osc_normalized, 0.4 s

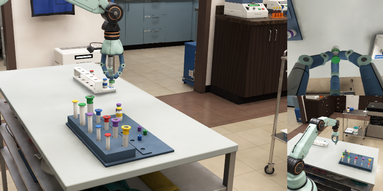R 639 -63 125, 0 0 -100, 54 84 0, 12, tips 0 -13 146, 13 8 146, -12 7 146. Base. Camera 6 -1468 540, 46 83 -31, 88 -48 2

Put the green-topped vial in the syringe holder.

[0.126, 0.568, 0.002, -0.001, -0.002, 0.020, 0.99, 0.000, 0.000, 0.000, 0.000, 0.000, 0.000, 0.000, 0.000, 0.000, 0.000, 0.000, 0.000]
